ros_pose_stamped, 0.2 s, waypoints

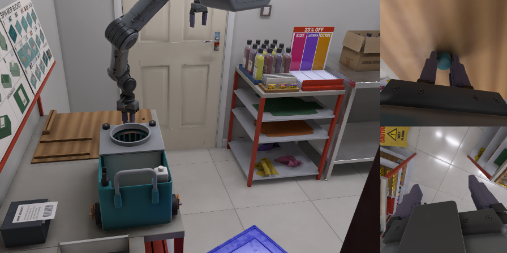R 502 -329 389, 0 0 -100, 0 -100 0, 94. L 304 349 28, 0 0 -100, 90 43 0, 27. Base. Camera -875 1177 795, 60 -64 -48, -72 -70 4
right_pose: {position: {x: 0.5017, y: -0.3291, z: 0.3886}, orientation: {x: 1.000, y: -0.001, z: 0.000, w: 0.000}}
right_gripper: {position: 0.0940}
left_pose: {position: {x: 0.3044, y: 0.3492, z: 0.0280}, orientation: {x: 0.534, y: 0.846, z: 0.000, w: 0.001}}
left_gripper: {position: 0.0269}
base: {forward: 0.0000, left: 0.0000, turn_left: 0.000}

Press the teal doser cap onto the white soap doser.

right_pose: {position: {x: 0.5016, y: -0.3288, z: 0.3886}, orientation: {x: 1.000, y: -0.001, z: 0.000, w: 0.000}}
left_pose: {position: {x: 0.2931, y: 0.3554, z: 0.0531}, orientation: {x: 0.521, y: 0.854, z: 0.000, w: 0.001}}
left_gripper: {position: 0.0153}
